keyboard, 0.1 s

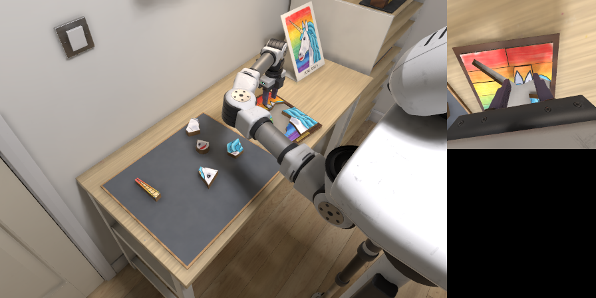R 190 787 985, 0 100 1, 70 -1 72, 47. Base. Camera 842, 0 74 67, 100 0 0

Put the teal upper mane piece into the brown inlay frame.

> a5 r3 s8 e3 z26
